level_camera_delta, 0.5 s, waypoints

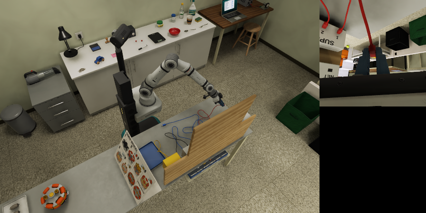R 532 1303 1052, 66 72 -22, 20 12 97, 11. Base. Camera 1481, 0 78 62, 100 1 0

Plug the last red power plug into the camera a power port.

R512486446522547514489 B500500500
